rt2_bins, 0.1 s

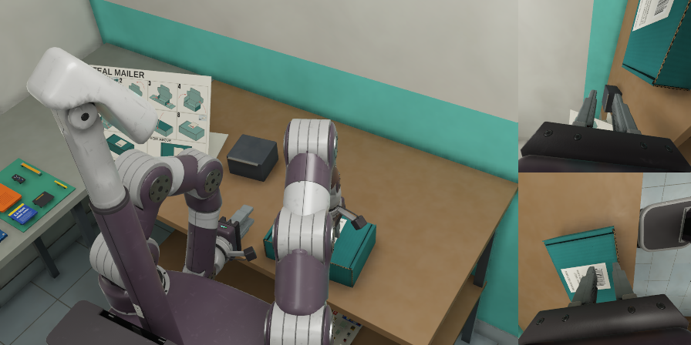R 464 -46 135, 10 1 -99, -99 -2 -10, 30. L 438 176 145, 99 3 -14, -13 0 -99, 30. Base. Camera -414 -498 1311, 59 43 -69, 50 -86 -11

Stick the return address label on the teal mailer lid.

0 125 113 133 127 128 128 147 128 128 128 128 128 128 174 128 128 128
